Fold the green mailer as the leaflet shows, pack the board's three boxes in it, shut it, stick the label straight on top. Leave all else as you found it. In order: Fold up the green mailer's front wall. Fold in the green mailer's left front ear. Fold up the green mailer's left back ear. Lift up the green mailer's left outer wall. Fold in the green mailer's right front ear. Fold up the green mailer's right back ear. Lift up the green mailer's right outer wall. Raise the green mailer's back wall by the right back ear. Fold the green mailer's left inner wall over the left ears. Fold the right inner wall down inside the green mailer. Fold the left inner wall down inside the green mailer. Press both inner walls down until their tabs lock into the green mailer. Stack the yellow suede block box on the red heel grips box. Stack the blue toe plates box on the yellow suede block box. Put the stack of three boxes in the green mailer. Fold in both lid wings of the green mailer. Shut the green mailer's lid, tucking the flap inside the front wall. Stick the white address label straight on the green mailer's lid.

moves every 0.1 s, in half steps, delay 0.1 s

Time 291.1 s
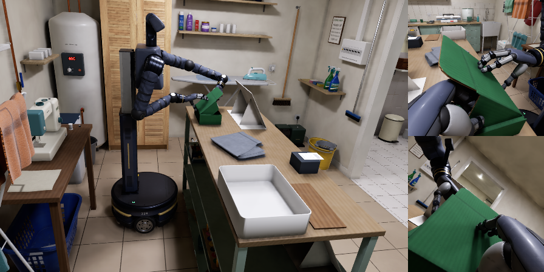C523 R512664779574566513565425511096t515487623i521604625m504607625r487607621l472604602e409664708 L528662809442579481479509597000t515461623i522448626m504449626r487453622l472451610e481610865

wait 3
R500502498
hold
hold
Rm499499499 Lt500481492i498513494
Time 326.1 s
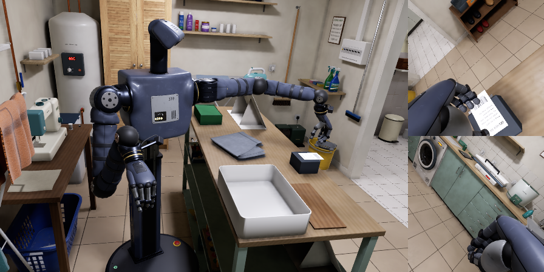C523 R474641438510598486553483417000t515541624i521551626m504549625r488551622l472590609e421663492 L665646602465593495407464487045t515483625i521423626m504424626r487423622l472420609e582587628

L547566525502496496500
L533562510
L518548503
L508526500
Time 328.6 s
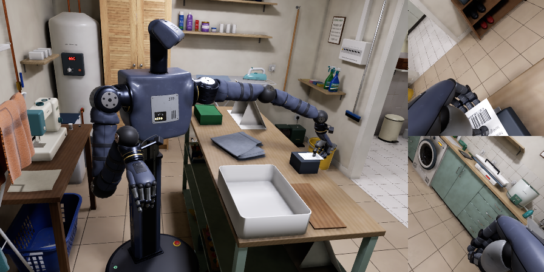C523 R474641438509599486553483417000t515541624i521551626m504549625r488551622l472590609e421663492 L673672607467594495407467484036t515478624i521428625m504428625r487427622l472425609e591593612

hold
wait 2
L500500500t500497500i500503500m500503500r500504500l500504500
L502498500t500496500i500504500m500504500r500505500l500505500
L502496500t500496500i500504500m500504500r500505500l500505500
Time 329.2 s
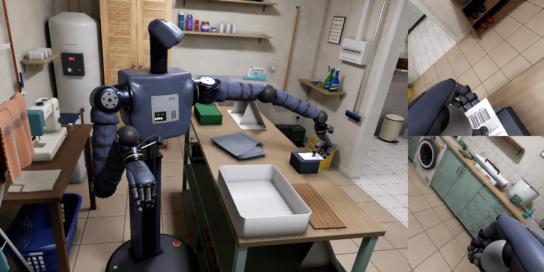C523 R474641438510599486553483417000t515541624i521551626m504549625r488551622l472590609e421663492 L673672607467594495407466484034t515478624i521429625m504430625r487429622l472428609e591592612

Lt500496500i500504500m500504500r500505500l500505500
L500496502t500496500i500504500m500504500r500505500l500505500
L502496502t500496500i500504500m500504500r500505500l500506500
Lt500496500i500504500m500504500r500505500l500506500
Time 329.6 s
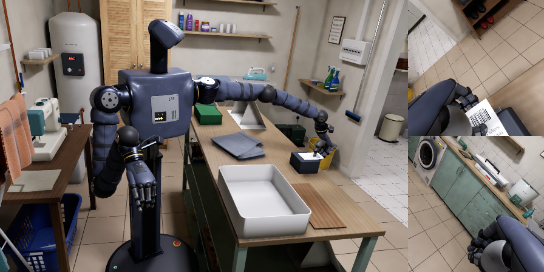C523 R474641438509599486553483417000t515541624i521551626m504549625r488551622l472590609e421663492 L673671607467594495407467484024t515473624i521434625m504435625r487435622l472434609e591592612

L502498500t500496500i500504500m500504500r500505500l500501500
L502498500t500496500i500504500m500504500r500505500
L502498500t500496500i500504500m500504500r500506500
L502498500t500501500i500504500m500504500r500506499
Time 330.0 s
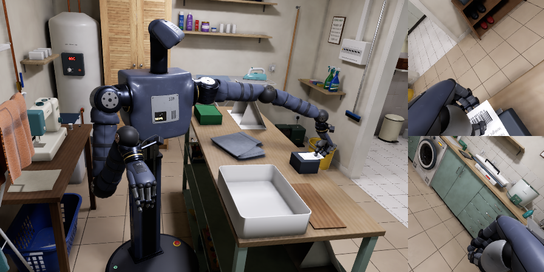C523 R474641438509599486553483417000t515541624i521551626m504549625r488551622l472590609e421663492 L674671607467594495407467484015t515470624i521439625m504440625r487440622l472436609e591593611

L504498500i500505500m500505500r501507499
L504498500i500505500m500505500r501507499
L502498500i500505500m500505500
Li500505500m500505500r500499500
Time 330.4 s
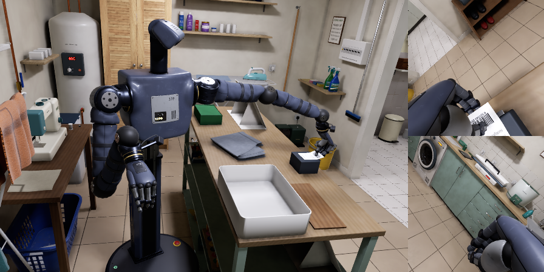C523 R474641438509599486553483417000t515541624i521551626m504549625r488551622l472590609e421663492 L675670607467594495407466484011t515471624i521445626m504446625r488447622l472436609e592593609

L500498500t501496499i500501499m500499500r499500500l500501500
Lt501491498i500502498m500499499
Lt501487497i500503498m500500499r500501500
Lr501502500l501501500
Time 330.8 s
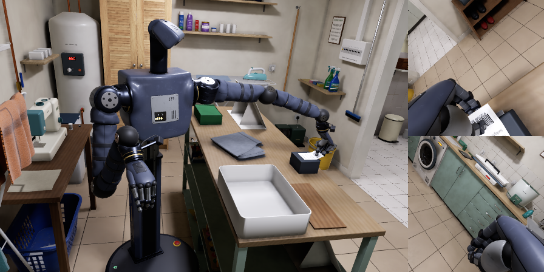C523 R474641438510599486553483417000t515541624i521551626m504549625r488551622l472590609e421663492 L675670607467594495407466484006t515468624i521448624m504447625r487448621l472437609e592593609

Lt500494499i500502500r501501500
Lt501496499
L500502500i499503499r500501500
L498500500500500502500t501493498i499505498m500501500l500501500
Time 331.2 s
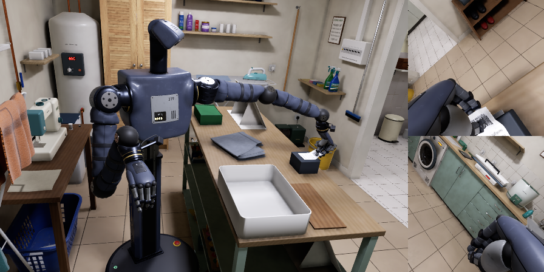C523 R474641438510599486553483417000t515541624i521551626m504549625r488551622l472590609e421663492 L675670607467594495407467484004t515467624i521447625m504448624r488449622l473438609e592593609

L494490500500500504500t501492498
L492480498500500504500t501491498m500502500r500501499
L490472499498500504500i500504499l500501500
L488466499498500506500t500494499i500505499m501503499
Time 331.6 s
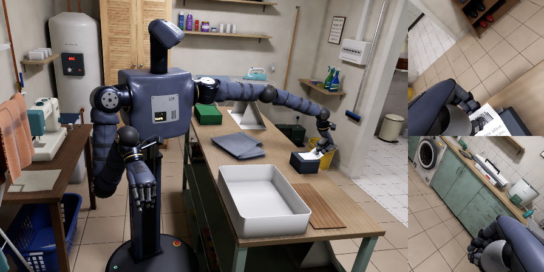C523 R474641438509599486553483417000t515541624i521551626m504549625r488551622l472590609e421663492 L674667607464593495408464484000t516463623i520450624m504449625r488450621l473439609e591592610

L486466499498500508500t500494498
L486468497499500510500t500493498i500505498m500503499l500501500
L486470497499500510500i500505498m500503499
L486470497498500508500
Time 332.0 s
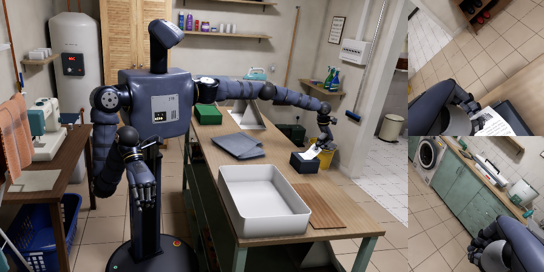C523 R474641438509599486553483417000t515541624i521551626m504549625r488551622l472590609e421663492 L670660606459591493411458484000t516463623i521451624m504450625r488450621l473440609e590590613

L486470499498500508500t500492498l500501500
L488470499498500508500m500503499
L490466499498500506500
L492462498i499506498l500501500
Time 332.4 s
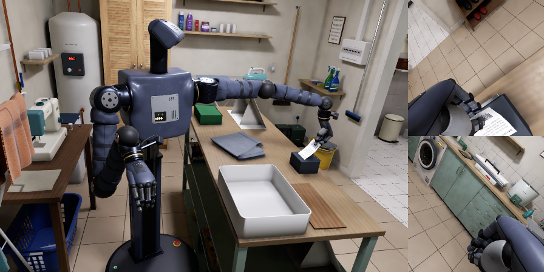C523 R474641438509599486553483417000t515541624i521551626m504549625r488551622l472590609e421663492 L668653606454588492413453484000t516462624i521451624m504450625r488450621l472441609e590588614

L494458498
L494458498
L496462498
L498470498t500491497m500504498l500501500
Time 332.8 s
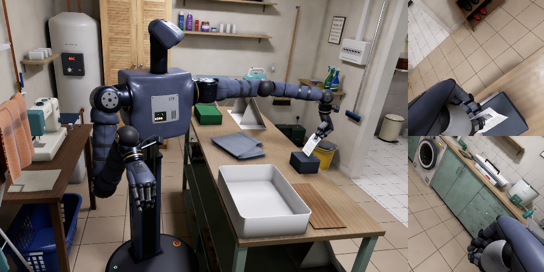C523 R474641438509599486553483417000t515541624i521551626m504549625r488551622l472590609e421663492 L666645606453588492413453485000t515463624i521451625m504451625r488450621l472442609e589586617

L498482498
hold
L500500502
hold
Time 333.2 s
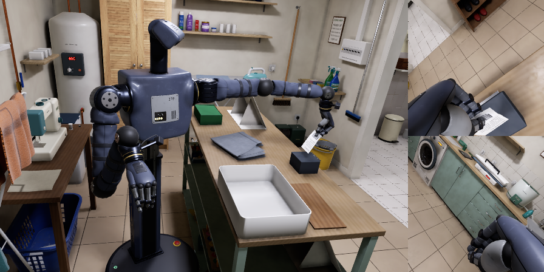C523 R474641438509599486553483417000t515541624i521551626m504549625r488551622l472590609e421663492 L666641606453588492413453485000t515463624i521451625m503451625r488450621l472442609e588586618

hold
L487494483500504500500
L470486464500510500500
L453476442500516500500
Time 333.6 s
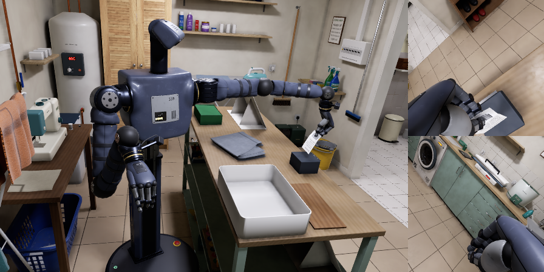C523 R474641438509599486553483417000t515541624i521551626m504549625r488551622l472590609e421663492 L665641603453588493413452487000t515463624i521451625m503451625r488450621l472442609e588586619

L440470427500520500500
L434468419500524500500
L431470416500524502500
L431476414500524502500
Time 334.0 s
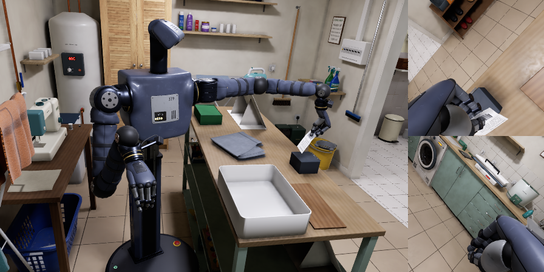C523 R474641438509599486553483417000t515541624i521551626m504549625r488551622l472590609e421663492 L652635588453588501412453500000t515463624i521451625m503451625r488450621l472443609e583586627

L431482414500524502500
L429486416498524504500
L429490414498526504500
L427492414500526502500
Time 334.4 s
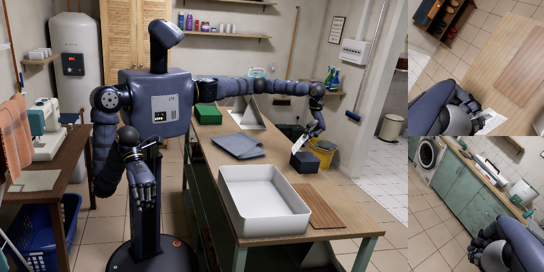C523 R474641438509599486553483417000t515541624i521551626m504549625r488551622l472590609e421663492 L637631570453588510414452516000t515463624i521451625m503451625r488450621l472443609e583586628

L429494412500524502500
L429494412500524502500
L429494414500524502500
L429494414500524502500
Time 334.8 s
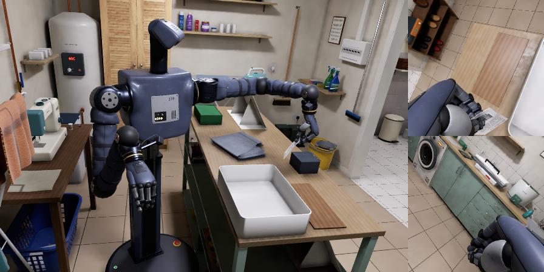C523 R474641438509599486553483417000t515541624i521551626m504549625r488551622l472590609e421663492 L621629551455587519419451532000t515463624i521451625m503451625r488450621l472443609e586585623

Re500500500 L429494414498524502500e523486451
L429494414498524502500
L429492414500524502500
L427496416500526502500
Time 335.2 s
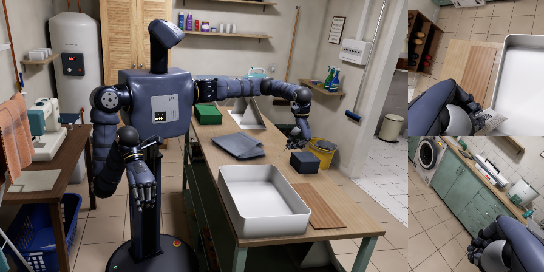C523 R474641438509599486553483417000t515541624i521551626m504549625r488551622l472590609e421663492 L606628533459587527426451546000t515463624i521451625m503451625r488450621l472443609e591583612

L429494414500524502500
L429494416500524502500
L432494420500522500500
L444494435498518500500e507488436
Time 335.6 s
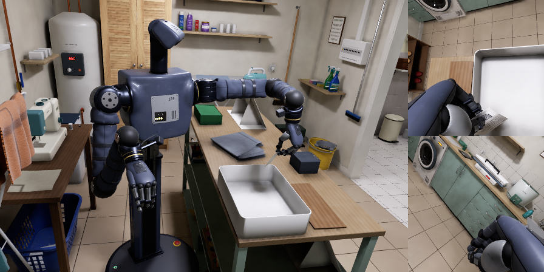C523 R474641438509599486553483417000t515541624i521551626m504549625r488551622l472590609e421663492 L591627515464586535437450559000t515463624i521451625m503451625r488450621l472443609e595581595

L461496454498514502500e502484454
L481498479e501494478
Lt499491497m501504498l500501500
L500500502
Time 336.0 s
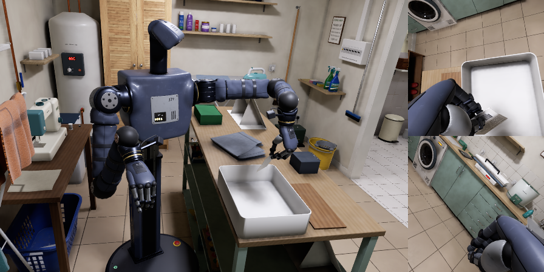C523 R474641438510599486553483417000t515541624i521551626m504549625r488551622l472590609e421664492 L583626506466586537442450564000t515463624i521451625m503451625r488450621l472443609e596578585

hold
hold
hold
B497500496
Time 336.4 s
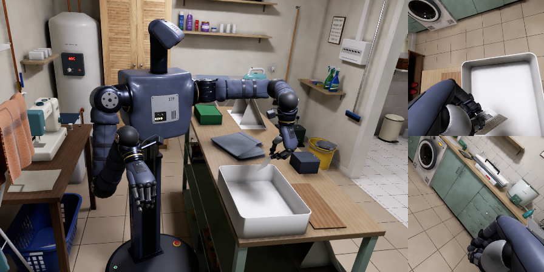C523 R474641438509599486553483417000t515541624i521551626m504549625r488551622l472590609e421663492 L584626507466586537442450564000t515463624i521451625m504452624r488450621l472443609e596579585

B487500486
B473501471
R492496507 L494496504 B460502457
L488492505 B449502446
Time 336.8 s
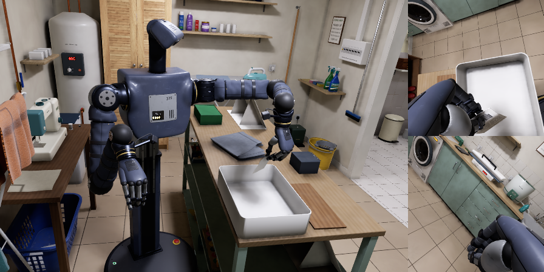C523 R463642443508599486548484414000t515541624i521551626m504549625r488551622l472590609e415663498 L577627505468586539446449567000t515463624i521451625m504452624r488450621l472443609e594579584

R491496505 B442503440
B440503436
B441503437
B446503442
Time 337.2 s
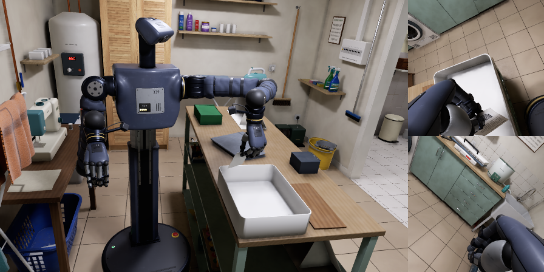C523 R427641467506598484531483407000t515541624i521551626m504549625r488551622l472590609e393663528 L551626507476586544459450576000t515463624i521451625m504452624r488450621l472443609e584578580

B453502450
B464502463
R503502497 B478501477
L506504495 B491501491
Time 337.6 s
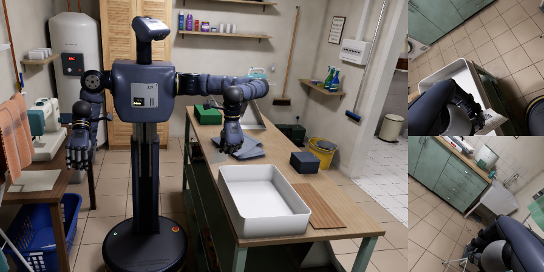C523 R405640489504598483518482403000t515541624i521551626m504549625r488551622l472590609e378663556 L532626512482587547470450581000t515463624i521451625m504452624r488450621l472443609e575578579

R506504490 B495501500
B490501501
L499500503 B482501500
B474500501
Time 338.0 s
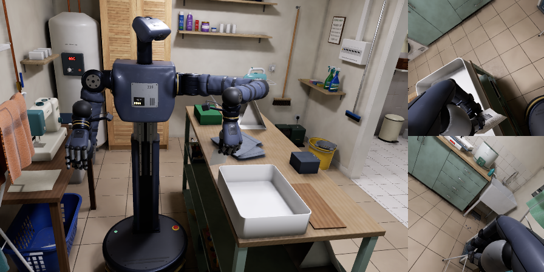C523 R404642491503599484517483403000t515541624i521551626m504549625r488551622l472590609e376663562 L532627513482586548471449581000t515463624i521451625m504452624r488450621l472443609e573579581

B467500502
B460500502
B454500501
B449500501
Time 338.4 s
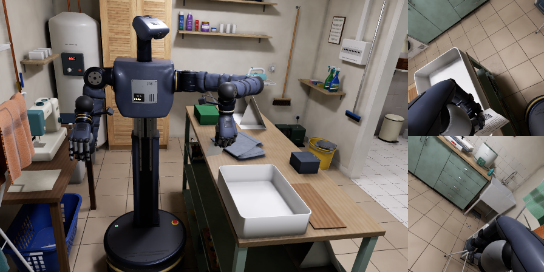C523 R401641507503599483517483403000t515541624i521551626m504549625r488551622l472590609e374663575 L529626529482586547471450581000t515463624i521451625m504452624r488450621l472443609e571579594

B444500500
B439500500
B435500500
B433500500
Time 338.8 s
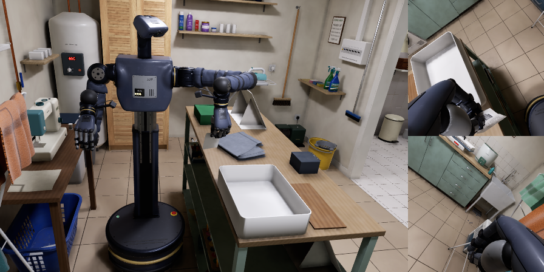C523 R397641532503599483517483403000t515541624i521551626m504549625r488551622l472590609e370663599 L525626554482586547471450581000t515463624i521451625m504452624r488450621l472443609e567579618

B431500499
B429500499
B427500499
B428500500
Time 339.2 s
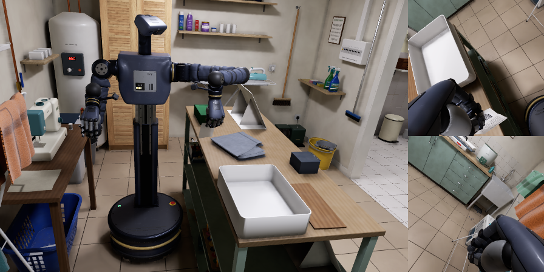C523 R391641562503599483517483403000t515541624i521551626m504549625r488551622l472590609e364663628 L519627583483586547471450581000t515463624i521451625m504452624r488450621l472443609e562579647

B429500500
B430500500
B432500499
B436500499
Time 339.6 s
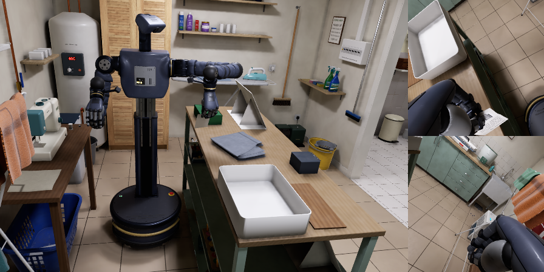C523 R386641593503598483517483403000t515541624i521551626m504549625r488551622l472590609e359663659 L514626614483586547471450581000t515463624i521451625m504452624r488450621l472443609e556579678

R500500500 B440500499
B445500500
B450500500
B455500500
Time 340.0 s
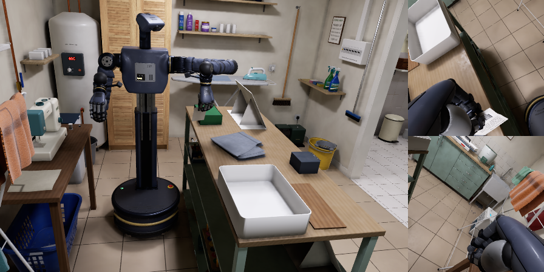C523 R381641618503598483517483403000t515541624i521551626m504549625r488551622l472590609e354663685 L509626639483587547471450581000t515463624i521451625m504452624r488450621l472443609e551579704

B461500500
B468500500
B475500500
B482500499
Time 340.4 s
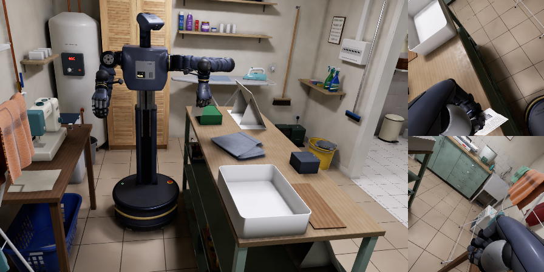C523 R379641634503598483517482403000t515541624i521551626m504549625r488551622l472590609e351663702 L506626655483587547471450581000t515463624i521451625m504452624r488450621l472443609e549579721

B489500499
B496500500
B500500504
B501500510
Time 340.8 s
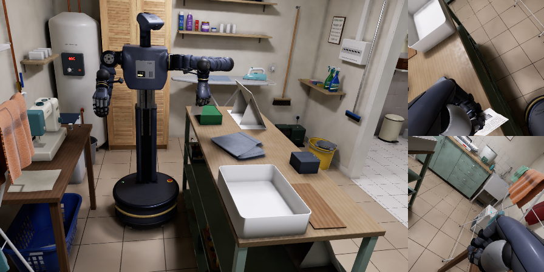C523 R378641638503598483517483403000t515541624i521551626m504549625r488551622l472590609e350663708 L506626659483586547471450581000t515463624i521451625m504452624r488450621l472443609e548579726

B500500517
B500500524
R502498504 L502498505 B500500531
B500500537
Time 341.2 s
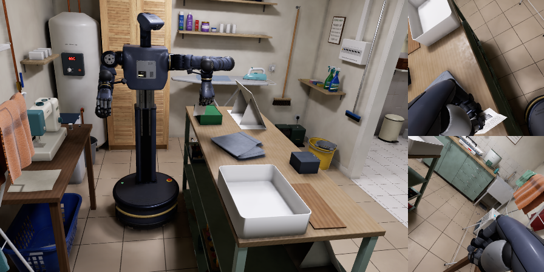C523 R386641636504599483523483404000t515541624i521551626m504549625r488551622l472590609e353663704 L512626664480586546466450579000t515463624i521451625m504452624r488450621l472443609e549579732

R502500499 B500500543
R502500499 B500500549
B500500555
L501500502 B500500560
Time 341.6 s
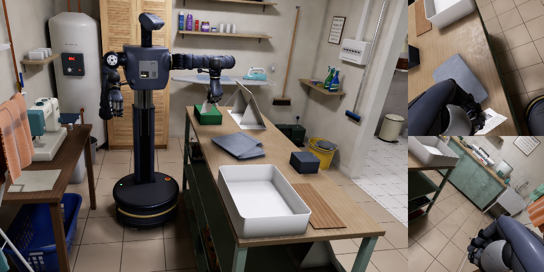C523 R403641633507599484535483408000t515541624i521551626m504549625r488551622l472590609e361663697 L525626679474586543455450574000t515463624i521451625m504452624r488450621l472443609e552579750

B500500565
R502500500 L500500502 B500500569
B500500573
B500500576
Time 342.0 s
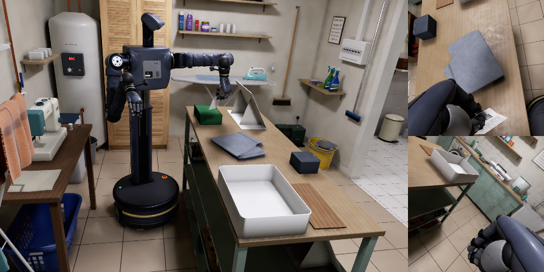C523 R430641634509599486553483417000t515541624i521551626m504549625r488551622l472590609e375663689 L539626703466586537442450564000t515463624i521451625m504452624r488450621l472443609e552579778

B500500578
L500498502 B500501581
B500501583
B500501585
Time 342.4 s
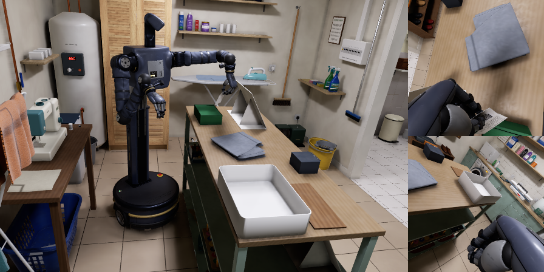C523 R460641642513599488571483432000t515541624i521551626m504549625r488551622l472590609e393663682 L550626735458586528428450548000t515463624i521451625m504452624r488450621l472443609e544579810

B499501585
B499501585
B500501585
B500501584
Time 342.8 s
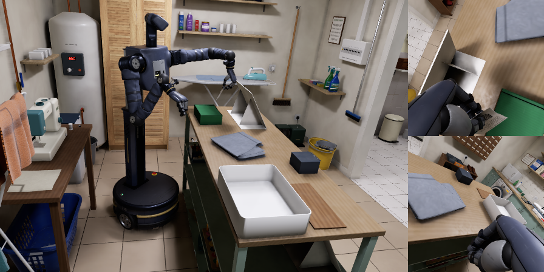C523 R489641658515599492586483452000t515541624i521551626m504549625r488551622l472590609e414663680 L552626771452586516418450528000t515463624i521451625m504452624r488450621l472443609e528579842

R500500500 B500501582
B500501580
B500501578
B499501574
